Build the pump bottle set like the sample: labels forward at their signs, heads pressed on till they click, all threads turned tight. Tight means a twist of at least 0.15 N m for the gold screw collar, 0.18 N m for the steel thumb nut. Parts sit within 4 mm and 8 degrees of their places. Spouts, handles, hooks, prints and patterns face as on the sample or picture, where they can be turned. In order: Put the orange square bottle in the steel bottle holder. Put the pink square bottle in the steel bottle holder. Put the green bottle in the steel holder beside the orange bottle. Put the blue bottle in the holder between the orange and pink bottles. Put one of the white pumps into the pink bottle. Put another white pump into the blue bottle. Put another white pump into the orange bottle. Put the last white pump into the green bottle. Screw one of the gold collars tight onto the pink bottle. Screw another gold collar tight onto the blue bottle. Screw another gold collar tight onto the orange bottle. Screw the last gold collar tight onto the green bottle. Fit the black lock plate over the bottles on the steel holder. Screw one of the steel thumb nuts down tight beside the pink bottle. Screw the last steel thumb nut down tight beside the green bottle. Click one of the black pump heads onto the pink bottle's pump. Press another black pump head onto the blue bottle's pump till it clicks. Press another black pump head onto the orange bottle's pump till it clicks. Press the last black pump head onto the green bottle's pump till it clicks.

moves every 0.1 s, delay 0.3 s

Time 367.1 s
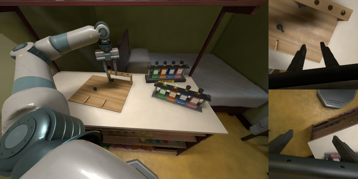C543 R612576270500600500418500557128e655523198 L458593383500600500597500525046e384543350 E534544

L430553511500482501500
L437550510501483501500
Re500500501 L446545508501485501500e482512473
L462536505501489501500
L477528503501492501500
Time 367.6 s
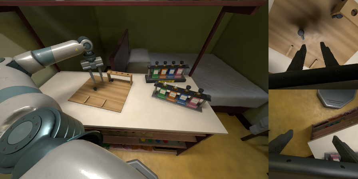C543 R612576270500600500418500557128e655523198 L429611388501600499587500549046e367552333 E534544

L489517500
hold
hold
hold
hold
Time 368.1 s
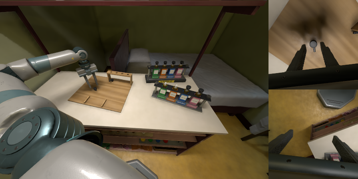C543 R612576270500600500418500557128e655523198 L416624391500600500580500560046e362555325 E534544

hold
hold
L501499499
L502499499
L503499499
L502498498
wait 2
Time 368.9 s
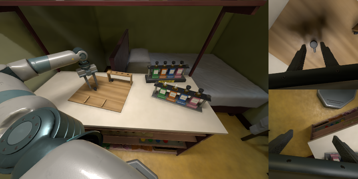C543 R612576270500600500418500557128e655523198 L416625391500600500580500560046e362555325 E534544

hold
L500507499
L500516499500499500500
L500522499
L500522499
L500516499
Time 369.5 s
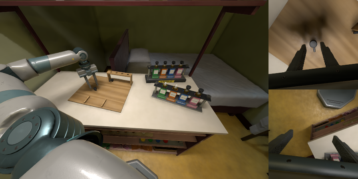C543 R612576270500600500418500557128e655523198 L416625390500600500580500560046e362555325 E534544

hold
L501503499
L501500499
hold
L500499499500500499460
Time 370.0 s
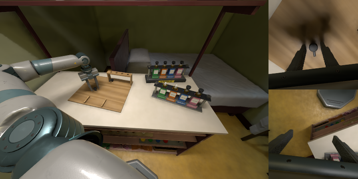C543 R612576270500600500418500557128e655523198 L416633390499600500580501561046e362555326 E534544

L500499499500500500460
L500499499500500500466
hold
hold
hold
